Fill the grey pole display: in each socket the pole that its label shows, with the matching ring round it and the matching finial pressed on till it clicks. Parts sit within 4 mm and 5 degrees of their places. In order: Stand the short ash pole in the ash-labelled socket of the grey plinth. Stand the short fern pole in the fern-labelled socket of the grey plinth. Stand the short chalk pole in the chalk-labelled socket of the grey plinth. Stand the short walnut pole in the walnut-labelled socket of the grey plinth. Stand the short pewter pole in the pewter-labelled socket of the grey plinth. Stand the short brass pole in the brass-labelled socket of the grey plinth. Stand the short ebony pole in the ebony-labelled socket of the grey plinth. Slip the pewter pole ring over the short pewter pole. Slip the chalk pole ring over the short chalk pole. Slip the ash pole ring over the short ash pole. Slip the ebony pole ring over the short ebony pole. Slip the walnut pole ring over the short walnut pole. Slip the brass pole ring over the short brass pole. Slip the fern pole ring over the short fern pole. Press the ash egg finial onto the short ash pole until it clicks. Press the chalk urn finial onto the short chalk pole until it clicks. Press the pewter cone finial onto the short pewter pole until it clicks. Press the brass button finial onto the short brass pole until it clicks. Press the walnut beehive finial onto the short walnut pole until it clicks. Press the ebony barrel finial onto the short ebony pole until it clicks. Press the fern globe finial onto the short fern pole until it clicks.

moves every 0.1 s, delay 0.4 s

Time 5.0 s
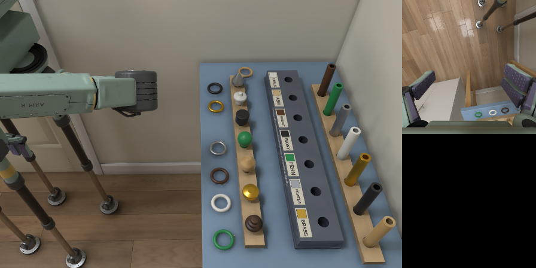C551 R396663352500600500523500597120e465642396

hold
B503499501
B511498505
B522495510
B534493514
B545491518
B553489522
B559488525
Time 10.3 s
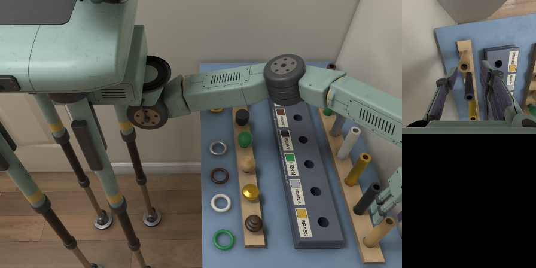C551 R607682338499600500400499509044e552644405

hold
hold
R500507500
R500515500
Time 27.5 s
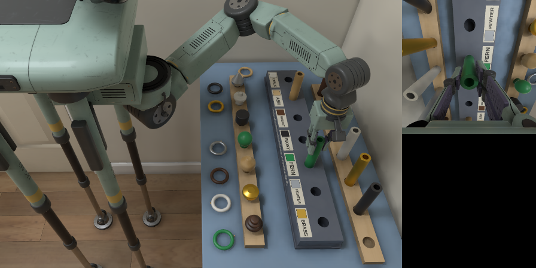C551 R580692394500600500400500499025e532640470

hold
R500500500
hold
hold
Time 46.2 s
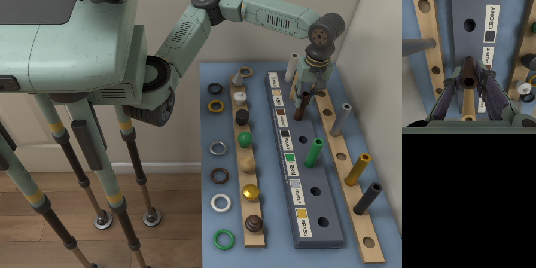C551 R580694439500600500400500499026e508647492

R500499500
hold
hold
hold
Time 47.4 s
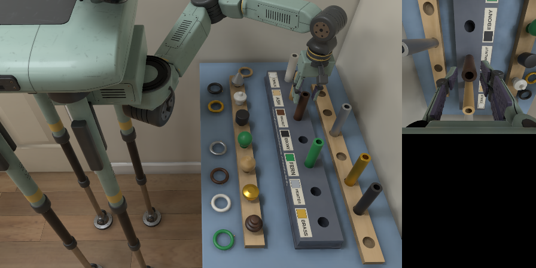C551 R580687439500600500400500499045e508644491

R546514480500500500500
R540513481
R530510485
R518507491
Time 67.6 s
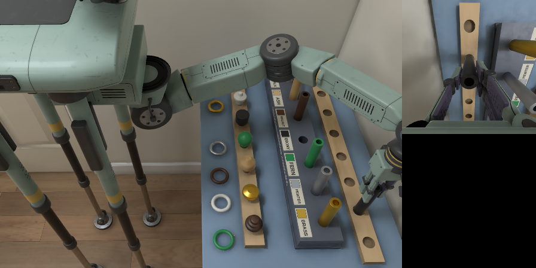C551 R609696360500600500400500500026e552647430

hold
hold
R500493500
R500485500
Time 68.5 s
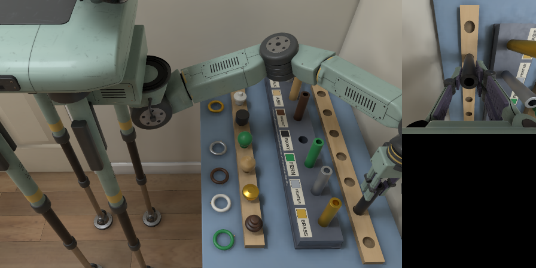C551 R609692360500600500400500500026e552645429

R482493549
R480495551
R479496550
R479496549e474495543
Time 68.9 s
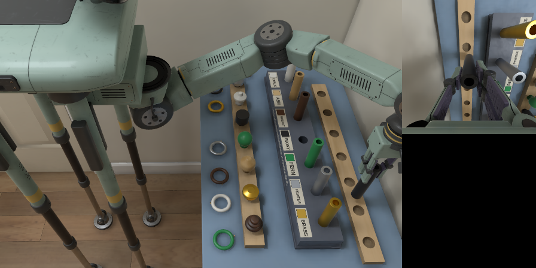C551 R605684370501600500400501500026e549641436

R477496549e471496542
R474496547e469497540
R472498544
R471500540
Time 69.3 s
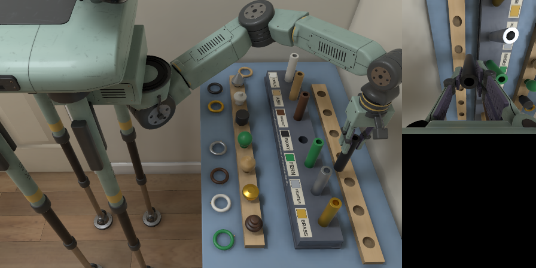C551 R598682388501600500400501500026e541639456

R473503533
R481506522
R491508511
R497507504
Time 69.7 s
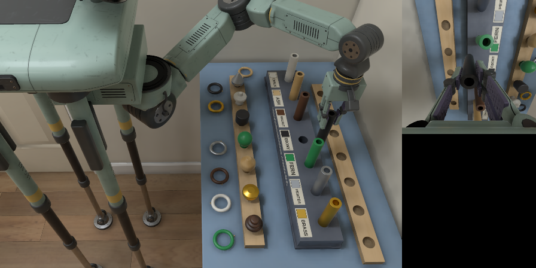C551 R587680410501600500400501500026e528638473

hold
R500500500
hold
hold
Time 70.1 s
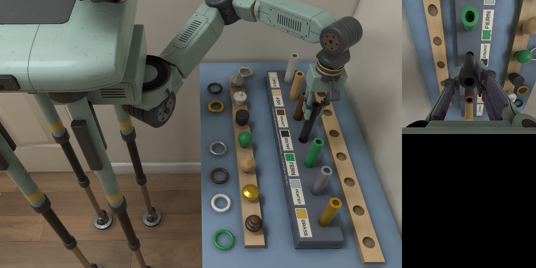C551 R580683418500600500400500500026e519639482

R500501498
R500502496
R500504495
R500505497
R500505499
R500505500
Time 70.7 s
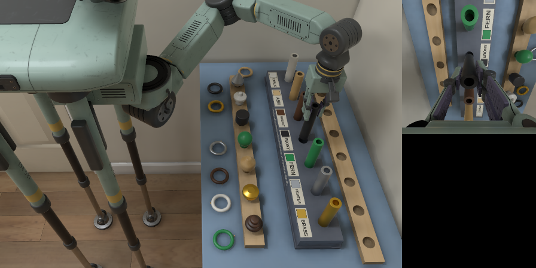C551 R580683417500600500400500500026e519640482

R500506500
R500506500
R500506500
R500506500
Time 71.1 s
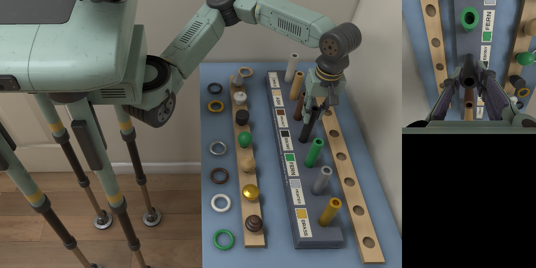C551 R580685416500600500400500500026e520640482

R500506500
R500506500
R500505500
R500505500
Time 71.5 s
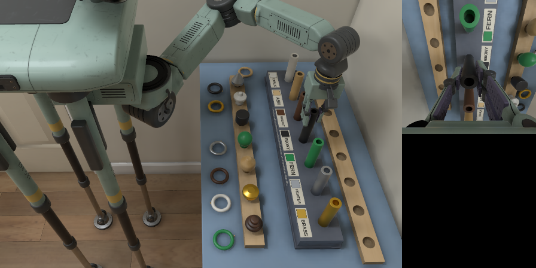C551 R580688416500600500400500500026e520641482

R500506500
R500506500
R500506500
R500505500
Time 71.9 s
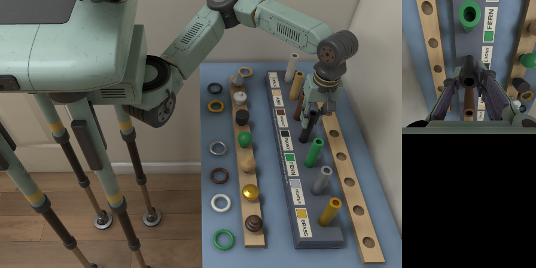C551 R580690416500600500400500500026e520643483

R500505500
R500503500
hold
hold
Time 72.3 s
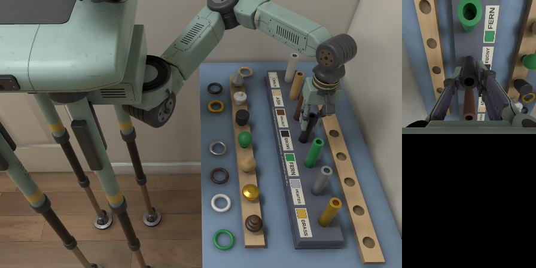C551 R580693416500600500400500500026e520644483

R500501501500500500519
hold
R500500500
hold
hold
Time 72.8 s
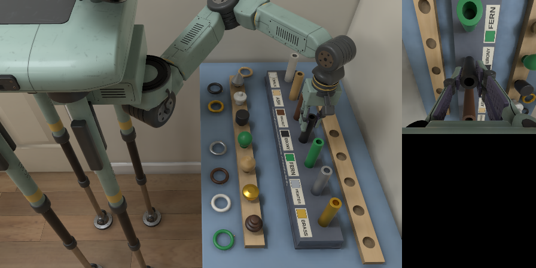C551 R580694416500600500400500500026e520644483

hold
R500493500
R500484500
R500473500
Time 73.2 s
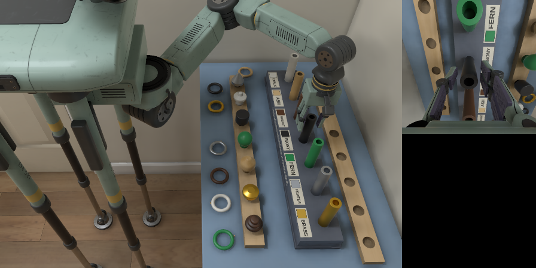C551 R580694416500600500400500500045e520644483

R500468500
R500475500
R500486500
R500496500
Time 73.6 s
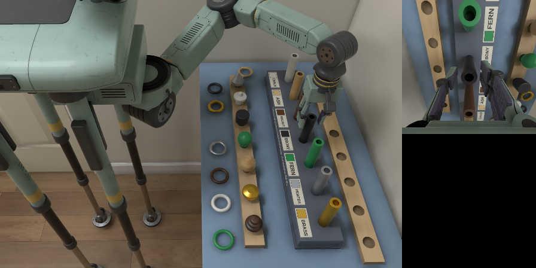C551 R580689416500600500400500500045e520643483

hold
hold
hold
B496499500
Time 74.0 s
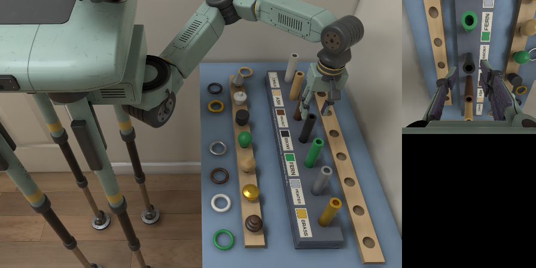C551 R580681416500600500400500500045e520638481

B484497500
B469493500
R498498500500500500500 B455490500
B448488501
B448489501
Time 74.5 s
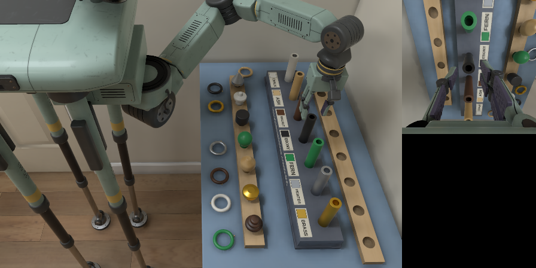C551 R579681416500600500400500500045e519638481

B456491500
R500500500 B471494500
B487497500
hold
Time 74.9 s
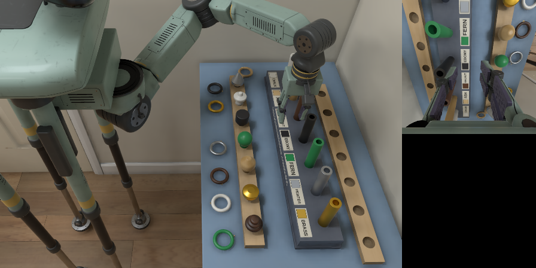C551 R561680412500600500400500499045e503638477

hold
hold
hold
hold
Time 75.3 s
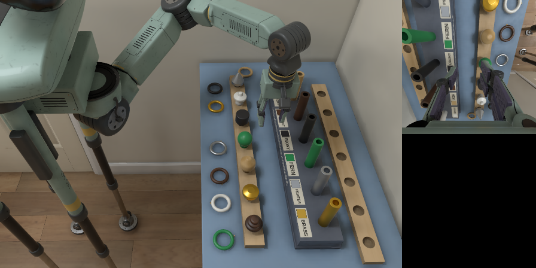C551 R549680410500600500400500499045e489638475

hold
R498501500500492500500
R495502501500484500500
R490504502500481500500
R485507503500480500500
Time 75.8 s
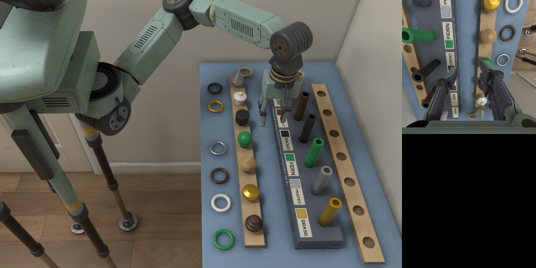C551 R550680410500600500400500499045e490638475

R479510504500480500500
R475512504500480500500
R473513504500481500500e484509515
R472514504500480500500e486515516
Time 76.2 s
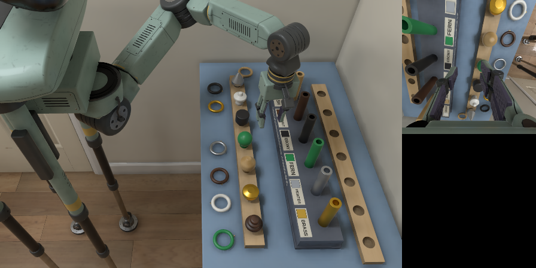C551 R548681410500600500402500482045e488637475

R473516504499480501500
R474517505499480501525
R475519504500480501500
R476520504500481500500
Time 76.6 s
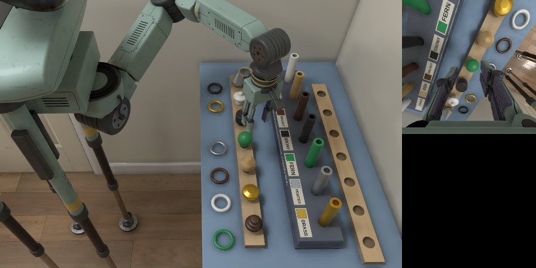C551 R540685412501600500409501458045e480636480

R478523503500480500500e484505509
R481524503500481500500e491518511
R484525503500481501500e494519510
R486527503499480501500
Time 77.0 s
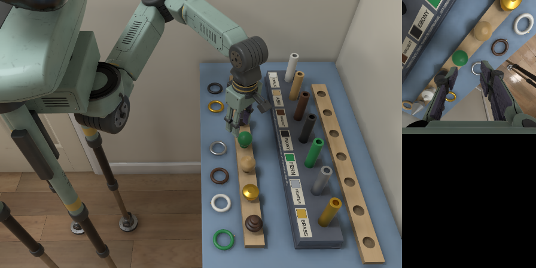C551 R528693414500600500427500431045e473639486

R489525502500480500500
R492524501500480500500
R496520500500481500500
R498516500500481500500
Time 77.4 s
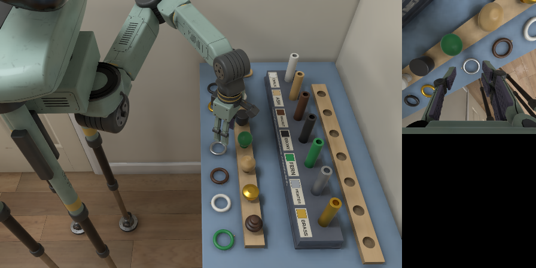C551 R519703415501600500449500414054e468644490

R499510500500481500500
R499506500500481500500
R500502500500488500500
hold
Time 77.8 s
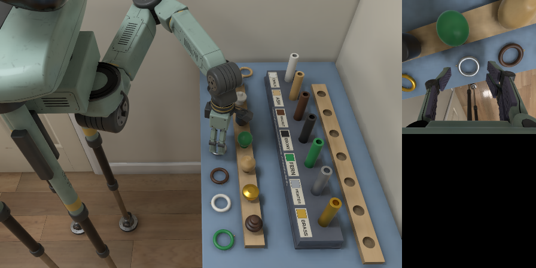C551 R516713416500600500476500403070e466645491

hold
R500500500500500500500
hold
R500501500
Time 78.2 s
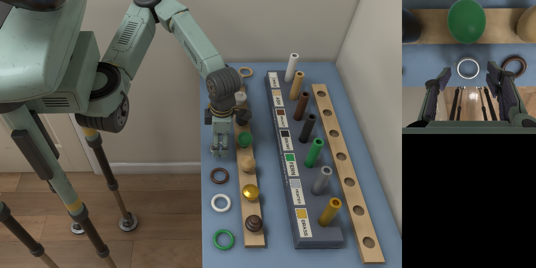C551 R516716416500600500499500400070e466643490

R499506501
R498512502
R498513502
R499511501
hold
R500502500
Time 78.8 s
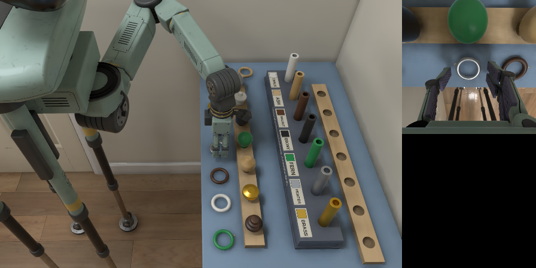C551 R515718416500600500500500400070e466643490

hold
R500500500500500500475
hold
hold
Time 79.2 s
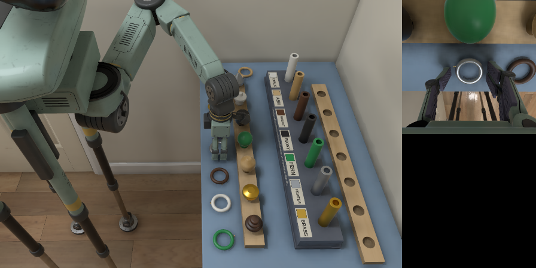C551 R515721416500600500500500400070e466645491

hold
hold
hold
hold
hold
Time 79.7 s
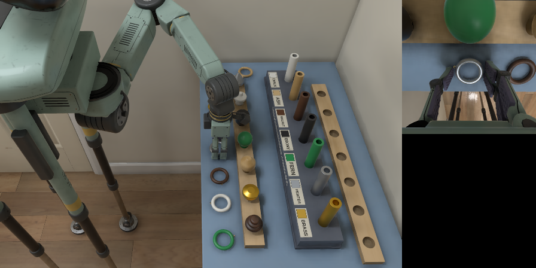C551 R515721416500600500500500400056e466645491

hold
hold
hold
hold
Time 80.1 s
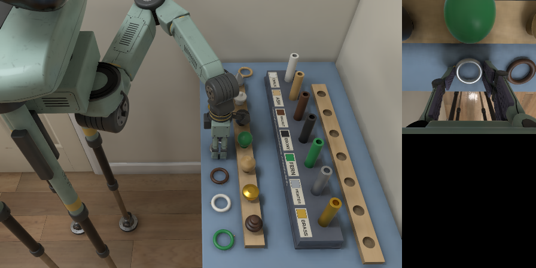C551 R515721416500600500500500400055e466645491

hold
R501501500
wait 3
R500493500
R500483500
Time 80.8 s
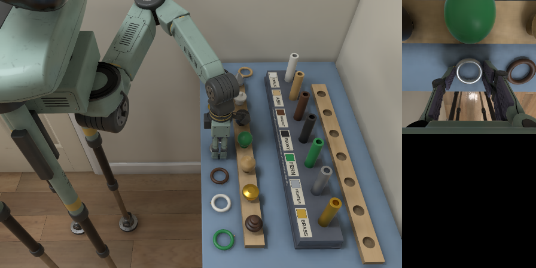C551 R515721416500600500500500400054e466645491

R501468499
R504457497e497488497
R510451494e509498496
R515451490e518498493
R522455485
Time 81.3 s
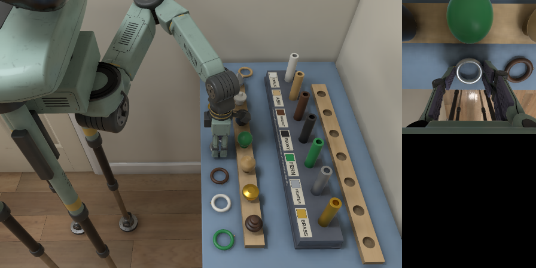C551 R515718416500600500500500400054e465644491

R528461480
R534469476e539492477
R538476474e545503476
R541485472e544503473
